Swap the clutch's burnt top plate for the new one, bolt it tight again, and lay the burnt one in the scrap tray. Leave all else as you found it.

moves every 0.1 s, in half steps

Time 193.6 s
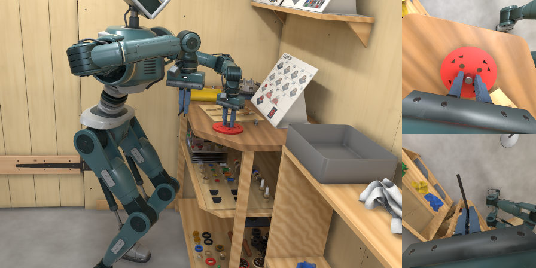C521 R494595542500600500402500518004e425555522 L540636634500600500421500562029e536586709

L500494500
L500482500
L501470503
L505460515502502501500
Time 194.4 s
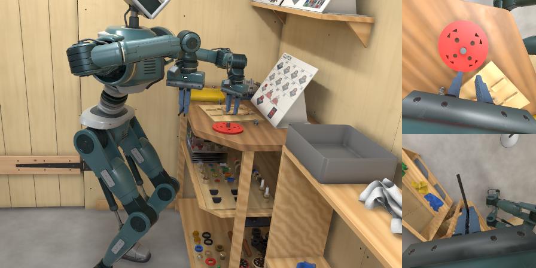C521 R494595542500600500402500518004e425555522 L544625651498600503425496567029e536581720

L534488622508514506500
L535486623508514506500e473472595
L533486624509514504500e469460591
L533486624509514504500e464470580
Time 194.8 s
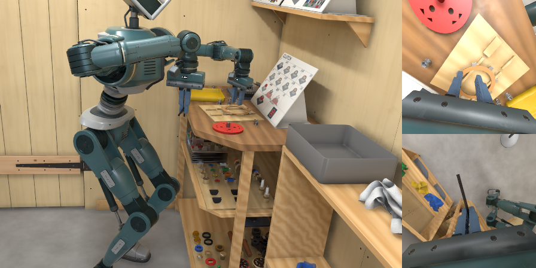C521 R494595542500600500402500518004e425555522 L551622677496599510433490574029e530575740

L534486622509514504500e462480571
L535486623509514504500
L535486625509514504500
L535486625509514504500
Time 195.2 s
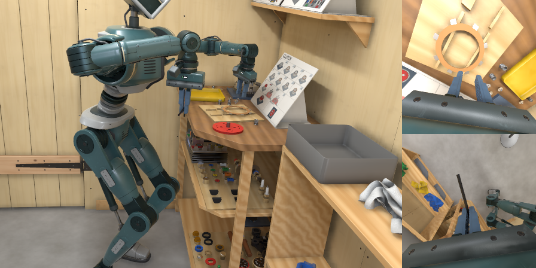C521 R494595542500600500402500518004e424555522 L559619704494598516442483579029e521572755

L535486623509514504500
L535486623510514502500
L535486623508514501500
L535484625508514501500
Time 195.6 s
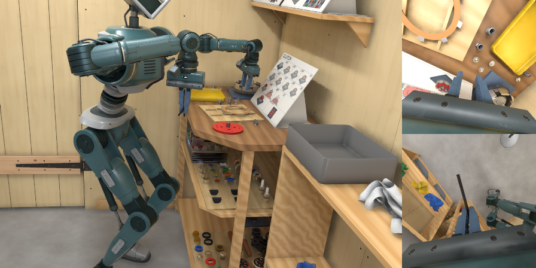C521 R494595542500600500402500518004e424555522 L565616727494597522449478583029e513571764

L535484623510514502500
L534486616510512502500
L532488606508512501500
L525490591507510499500
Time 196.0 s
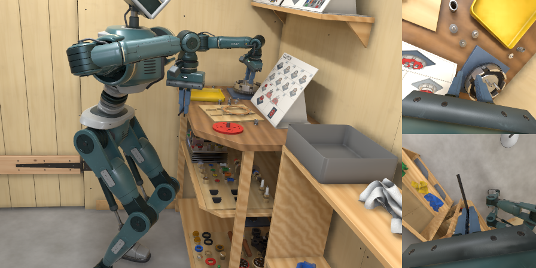C521 R494595542500600500402500518004e424555522 L573613755495596529458472586029e508570768

L522492572507510499500
L516494550
L510496532504504500500
L506498518
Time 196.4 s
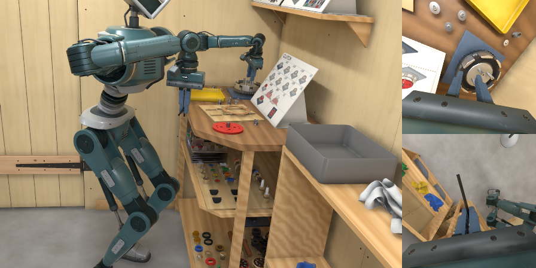C521 R494595542500600500402500518004e425555522 L576612765496595532462469587029e507569769

hold
hold
hold
L501514498
L501528498
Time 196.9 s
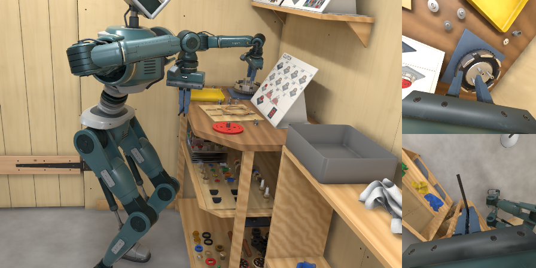C521 R494595542500600500402500518004e425555522 L576613765496594533462468587029e507570769

L501536498
L500538500
L500534500
L498526499
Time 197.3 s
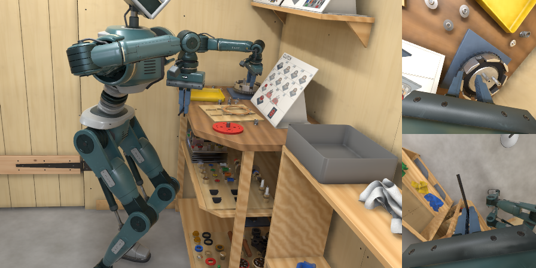C521 R494595542500600500402500518004e425555522 L576620765496594533462468587029e507571769

L500522500e499498502
L500520500
L501516503
L500512506
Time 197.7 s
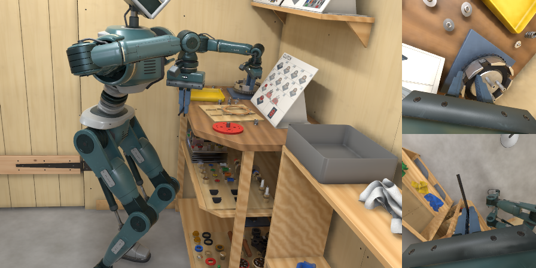C521 R494595542500600500402500518004e425555522 L576625765496594533462468587029e507571769

L499504508
L498500510498500499500
L499494508496500500500
L500488506492500499500
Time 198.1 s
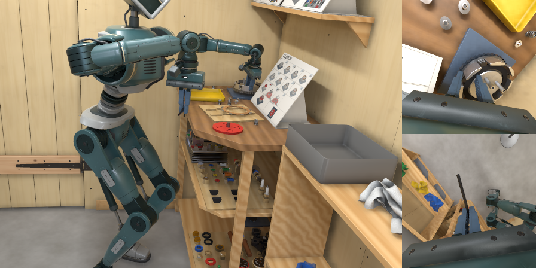C521 R494595542500600500402500518004e424555522 L576625766496595531462470587029e506571770

L500484504490500498500
L500484504490500498500
L498484504487500499500
L500486504487504499500
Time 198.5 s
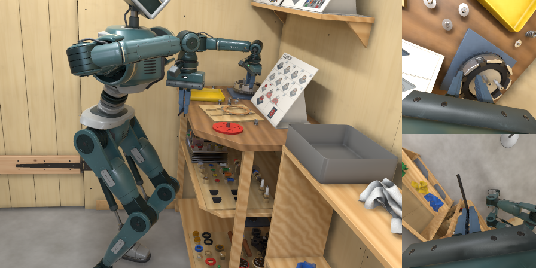C521 R494595542500600500402500518004e424555522 L576622766498597523462478590029e504571771

L500490504488516502500
L502496505488530504500
L504500506486536503500
L504502506484536502500
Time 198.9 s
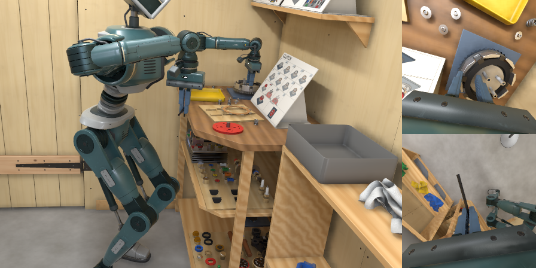C521 R494595542500600500402500518004e425555522 L576620767499599515477485596029e503570772

L504502506480530500500
L503502503477522499500
L501504503471512497500
L499504502469504496500
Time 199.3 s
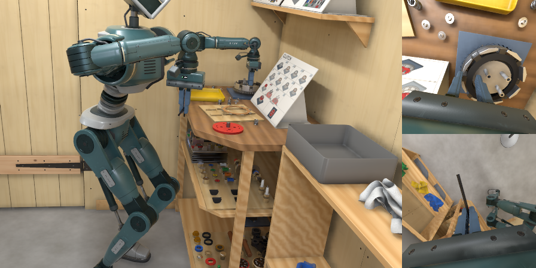C521 R494595542500600500402500518004e424555522 L577621768501600495497505600029e502571772

L499504502479500498500
hold
hold
hold
L499500502500500500471
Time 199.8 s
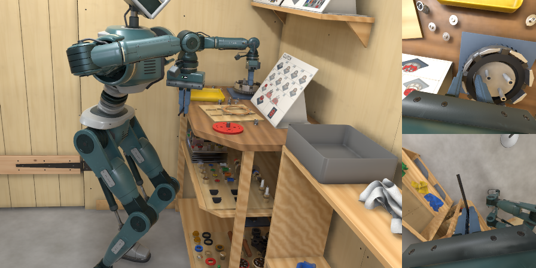C521 R494595542500600500402500518004e424555522 L577621767502599486497514599029e501571773

hold
hold
L500502506502498501500
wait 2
L498500504
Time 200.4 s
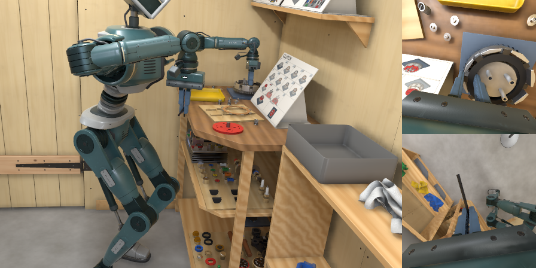C521 R494595542500600500402500518004e424555522 L577621767502599485498515599023e501571773

L500500500
L500496496506498500500
L500488496513500501500
L501478498516500502500
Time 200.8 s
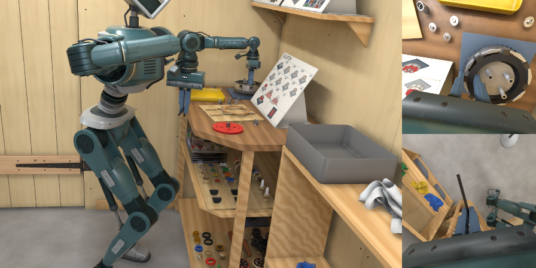C521 R494595542500600500402500518004e425555522 L577620766501600491497509600023e501571773

L501474498518500503500
L501472498516500502500
L499472497
L500472500
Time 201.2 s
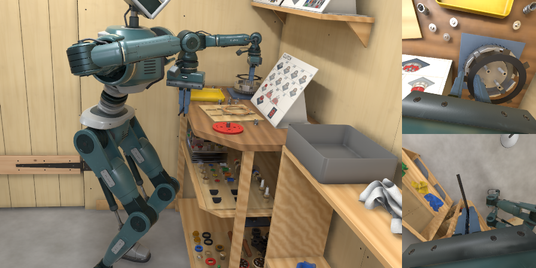C521 R494595542500600500402500518004e425555522 L577614766500600500497500600023e503570772

L500478500
L500484500
hold
hold
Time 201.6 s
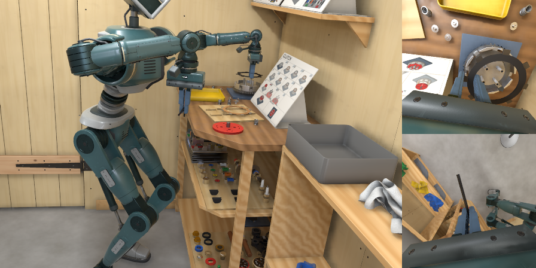C521 R494595542500600500402500518004e425555522 L577611766500600500497500600023e504569771

hold
L488500493500502500500
L473500482500504500500
L456498471500508500500
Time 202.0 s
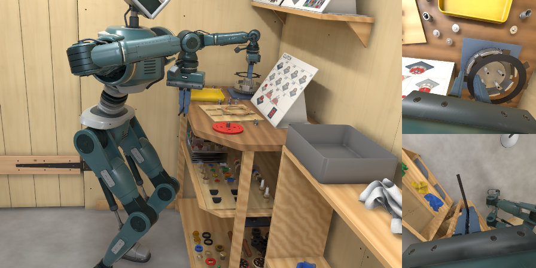C521 R494595542500600500402500518004e425555522 L573611764500600500499500600023e501569773

L441498460500512500500
L426498443500516500500
L420500428499520502500
L429502405499526502500
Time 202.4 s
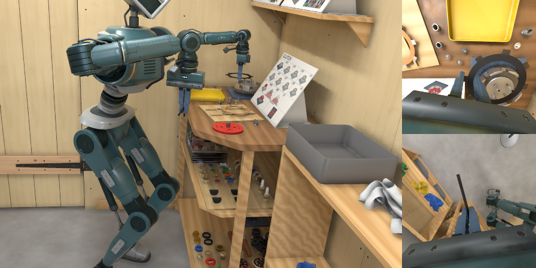C521 R494595542500600500402500518004e425555522 L558611750501600500512499599023e491569779

L447504387499530502500
L471506373499530502500
Re502500501 L490508368499530502500e562500470
L501508368499532502500
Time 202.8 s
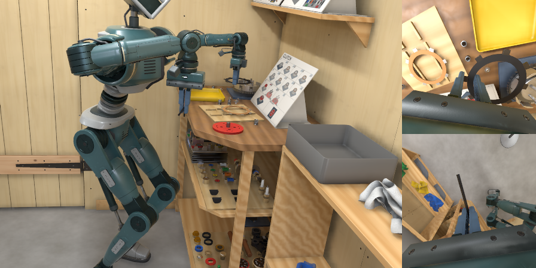C521 R494595542500600500402500518004e425555522 L553612724500600501534500594023e497569775

L506506370500532500500
L505510368500530500500
L505510368498528499500
L506510370498530499500
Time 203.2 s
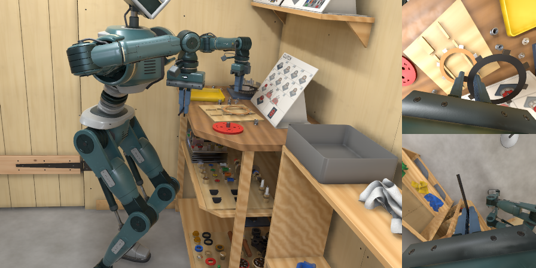C521 R494595542500600500402500518004e425555522 L554614699500600500552500586023e515570762

L506508370498530499500e574498412
L506508370500530500500
L506508370500530500500
L506510370498530499500
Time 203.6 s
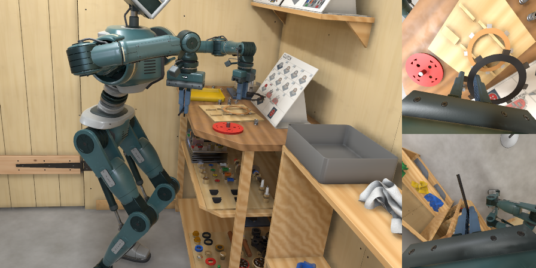C521 R494595542500600500402500518004e425555522 L555616668499600501572500570023e530570741

L506510370499530497500
L507508369499530497500
L507508369500530500500
L510514372500530500500
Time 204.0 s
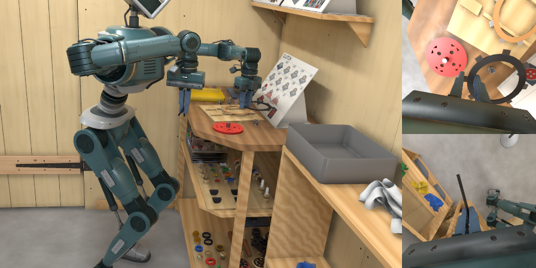C521 R494595542500600500402500518004e425555522 L557618640499600501585500552023e537571715

L513522375498530499500
L524538391498524499500
L530554413499516497500
L525564445499508497500
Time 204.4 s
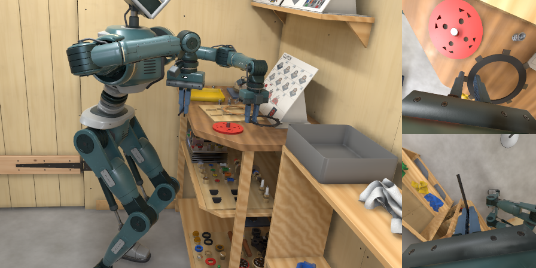C521 R494595542500600500402500518004e425555522 L561627618499600501592500538023e535573690

L517566475499504497500
L509554493
L504540500
L504526502
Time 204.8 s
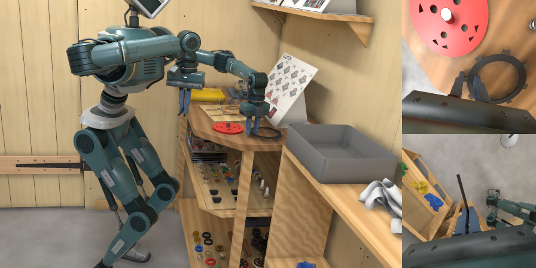C521 R494595542500600500402500518004e425555522 L562638616500600500593500537023e534578685

L501520503
L499512502
hold
hold
L500502500500500500514
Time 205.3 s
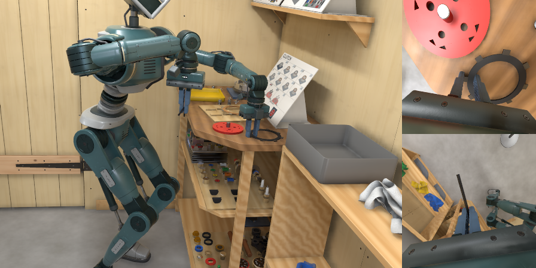C521 R494595542500600500402500518004e425555522 L562639617500600500593500537023e534580686

L500500500
L500498500
L500494500
L500482500
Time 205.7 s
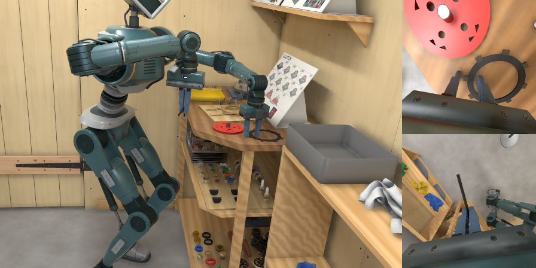C521 R494595542500600500402500518004e424555522 L562639616500600500593500537037e534579686

L501470503
L502456516
L501452533
L505466565500502500500
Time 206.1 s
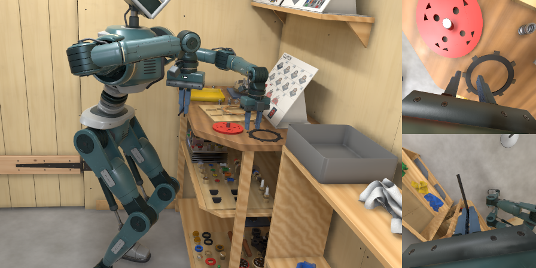C521 R494595542500600500402500518004e424555522 L562632619500600500593500537037e535575690

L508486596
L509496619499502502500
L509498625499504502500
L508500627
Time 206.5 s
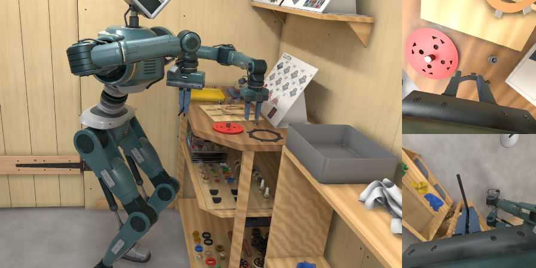C521 R494595542500600500402500518004e424555522 L564628643501600499594500535037e537575713

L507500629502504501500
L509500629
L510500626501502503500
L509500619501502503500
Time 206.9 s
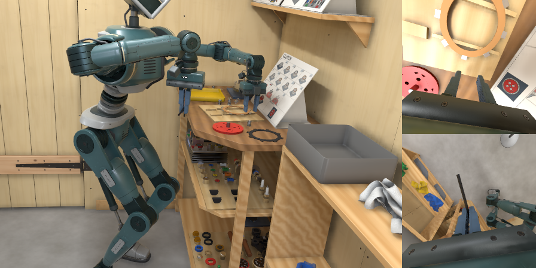C521 R494595542500600500402500518004e424555522 L566628670500600500594500533037e531575737

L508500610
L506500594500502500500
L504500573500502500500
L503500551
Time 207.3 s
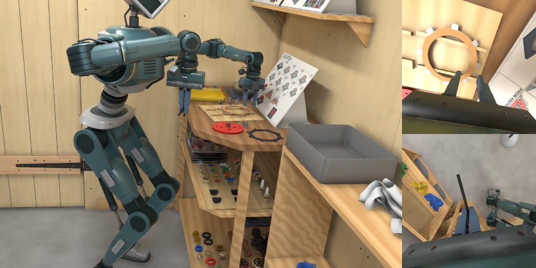C521 R494595542500600500402500518004e424555522 L568628690500600500595500532037e523574751

L503500534
L501500518
hold
L500500500
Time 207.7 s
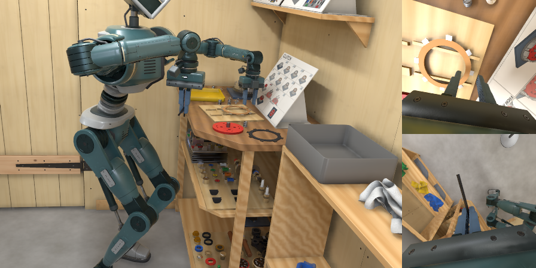C521 R494595542500600500402500518004e424555522 L568628695500600500595500532037e521574754

hold
L500502500500502500500
L502510501e503494497
L503518499500502500500
L503520499
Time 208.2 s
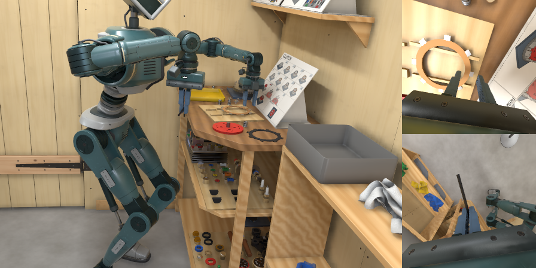C521 R494595542500600500402500518004e425556522 L568630695500600500595500531037e522574754

L500524500
L500524500
L500520500
L500512500
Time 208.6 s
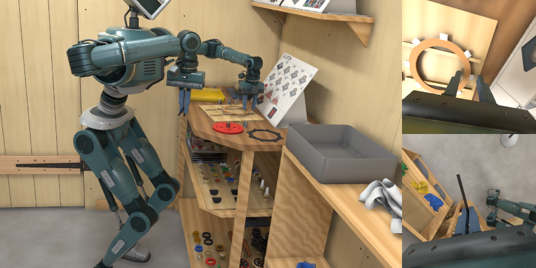C521 R494595542500600500402500518004e425555522 L568635695500600500595500531037e522575754

hold
hold
hold
L500500500500500500463
hold
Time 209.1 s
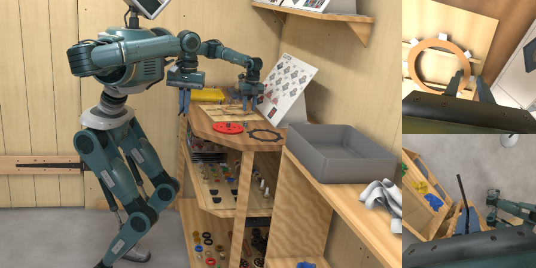C521 R494595542500600500402500518004e425555522 L568635695500600500595500531032e522576754

hold
hold
hold
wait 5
L500492500
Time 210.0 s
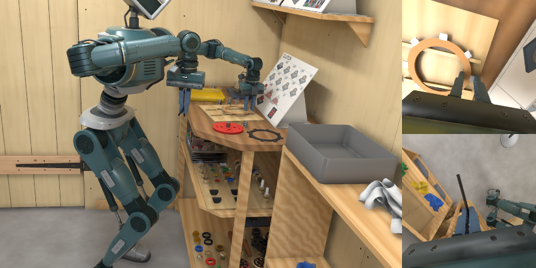C521 R494595542500600500402500518004e425555522 L568635695500600500595500531023e522576754

L500478500
L501466509500496500500
L501462529500488500500
L504462558500478500500
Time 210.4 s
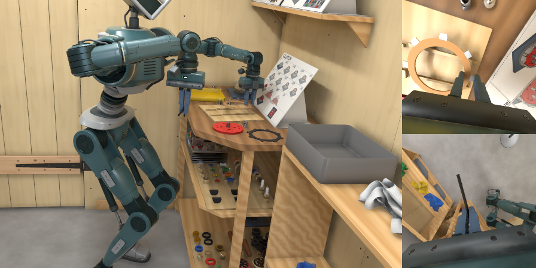C521 R494595542500600500402500518004e425555522 L569628699500600500593500536023e521574756

L505468587500468500500
L507470607500458500500
L507472618503454499500
L508470622503454499500
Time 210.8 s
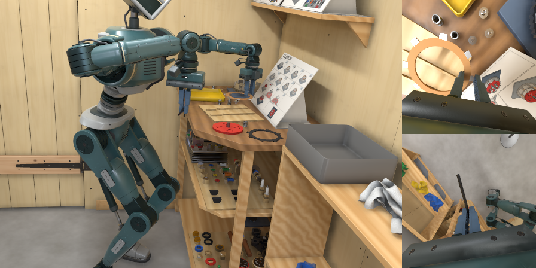C521 R494595542500600500402500518004e425555522 L570622722501600501578499563023e511571766

L508470622503452499500
L508470622500452500500
L508470622500452500500
L508470622503454499500e472488516
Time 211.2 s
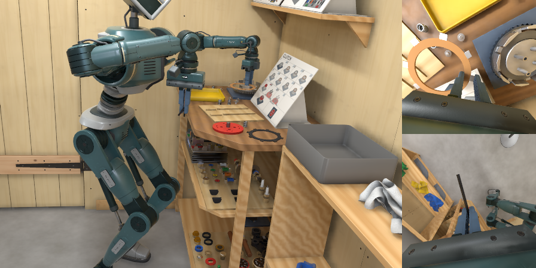C521 R494595542500600500402500518004e425555522 L572615749501600501551499586023e502570772

L508470622504454500500e480488511
L508470622503452499500e488492508
L508472622503452499500e496494500
L508470622503454499500
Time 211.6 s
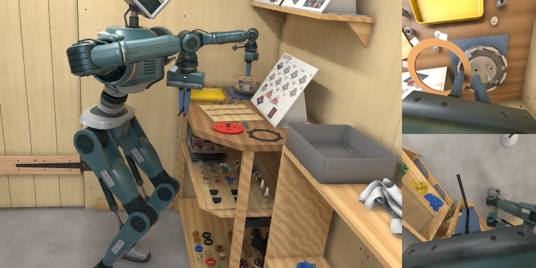C521 R494595542500600500402500518004e424555522 L573609775500600503518497598023e499568774

L508470620503454499500
L507486607503458499500
L506514585504466502500
L505536556504480502500
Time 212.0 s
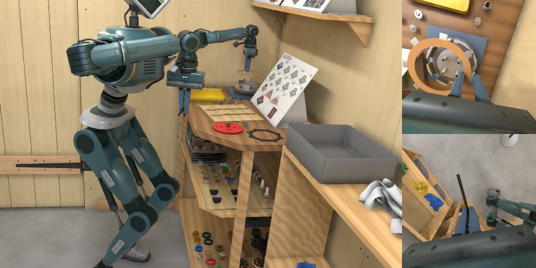C521 R494595542500600500402500518004e424555522 L574609796499600504490496599023e504567771

L504548526503492499500
L502548505
L500538500500500500500
L501524498
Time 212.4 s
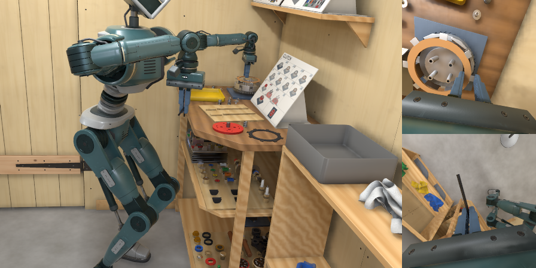C521 R494595542500600500402500518004e424555522 L575617798499600504488496599023e504569771

hold
L501502498
hold
hold
L500508500503500499500
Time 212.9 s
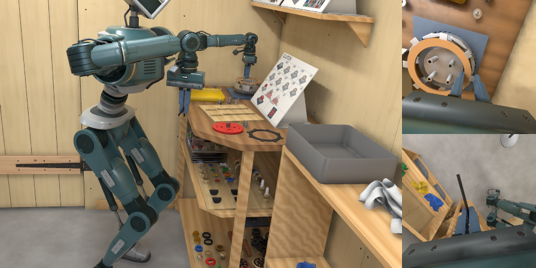C521 R494595542500600500402500518004e425555522 L575618798499600504488496599023e504569771

L500514500504500500500
L499516502
L501514503
L500512500
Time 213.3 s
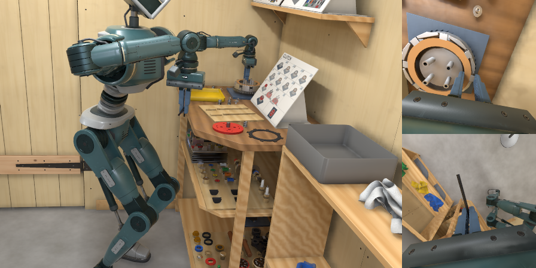C521 R494595542500600500402500518004e425555522 L575622798499600506488494599023e504570771

L500510500
L499512502
L499518502
L499520502
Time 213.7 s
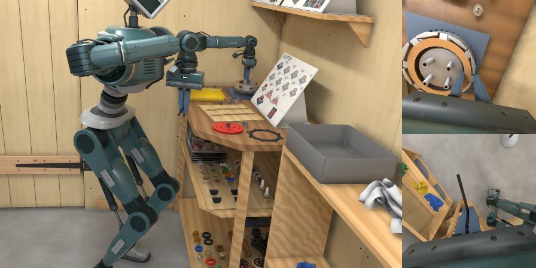C521 R494595542500600500402500518004e425555522 L575622798500600507488493599023e504570771

hold
hold
L499512502
L499506502
L499502502
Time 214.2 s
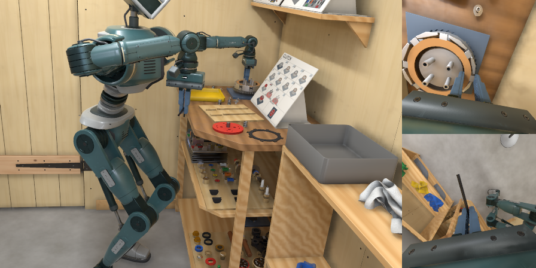C521 R494595542500600500402500518004e424555522 L575622798499600507488493599023e504570771

L499500502
L499502502
L499506502
L499510502
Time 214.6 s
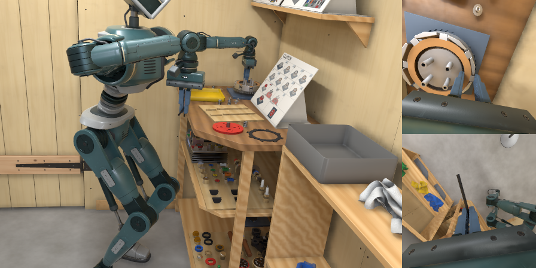C521 R494595542500600500402500518004e425555522 L575623798499600506488494599023e504571771

L500514500
hold
hold
hold
L500502500500500500510
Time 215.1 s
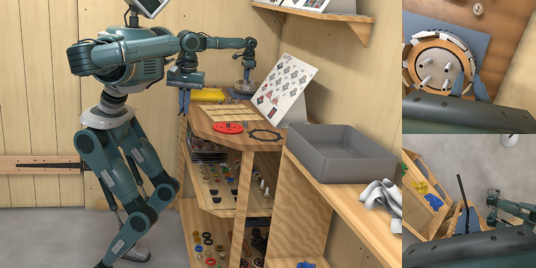C521 R494595542500600500402500518004e425555522 L575624798499600506488494599023e504571771

L500500500500500500506
L501498498
L501494498
L500484500
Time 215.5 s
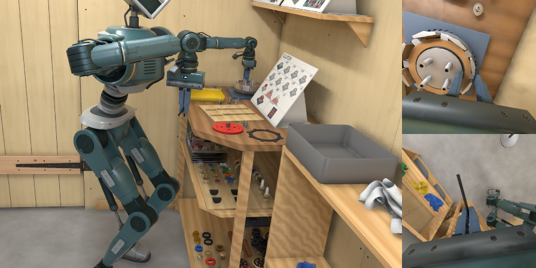C521 R494595542500600500402500518004e425555522 L575623798499600506488494599029e504571771

L500470500
L499452497
L498440488
L491448455500506500500
